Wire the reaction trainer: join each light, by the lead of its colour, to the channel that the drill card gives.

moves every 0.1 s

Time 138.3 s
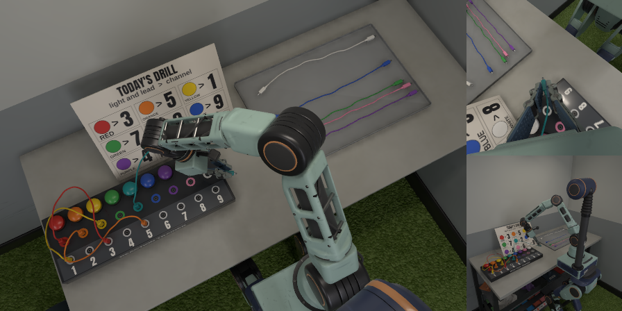C570 R490763334551586498496500400011e524654312

R459468490501514511500
R458467490501514512500
R459468489502513511500
R459468489503513511500
R459468490503514511500
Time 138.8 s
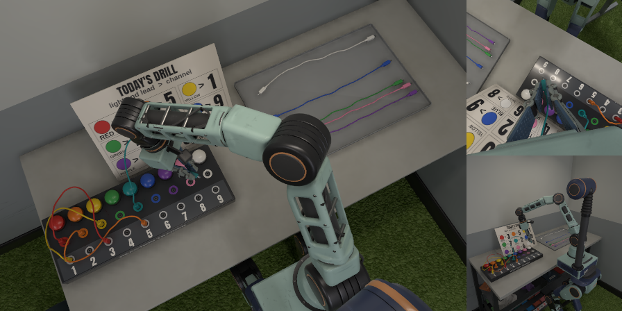C570 R467745327530595491470501405011e525650306

R459468490504514511500
R459468490505513511500
R458469487505514511500
R459471485506514510500
R460475481507513510500
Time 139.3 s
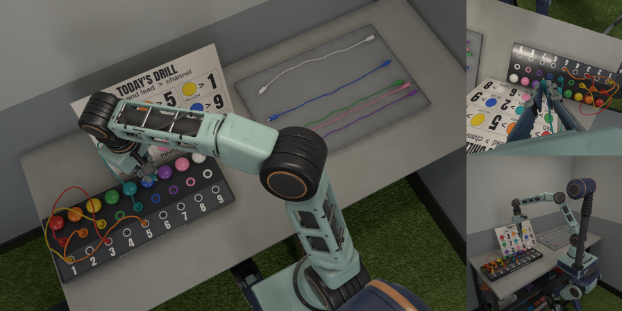C570 R444728320508600495446501416011e522646298

R460478476507513510500
R461480472507513510500
R461482470508512510500
R460483468509512510500
R461483468509513509500e484501483
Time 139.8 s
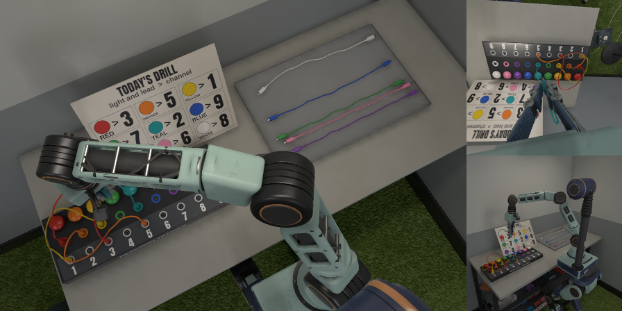C570 R423717304491599511427500432011e517644287

R461483469510513508500
R461484468510513508500
R463488469510512508500
R469496473510510507500
R476510478510508506500
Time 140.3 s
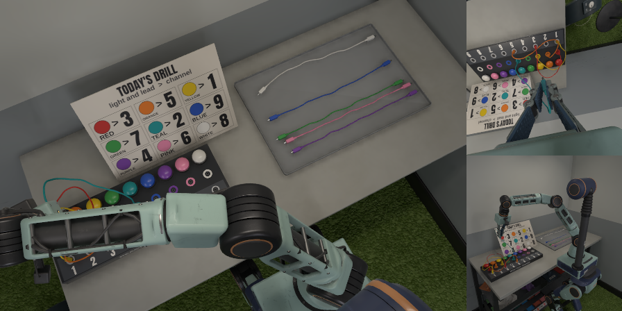C570 R403710287482593532413500451011e503649275

R485525483510505505500
R493539487510502505500
R498548489509501505500
R500552491509500505500
R501553491509500505500e490507491
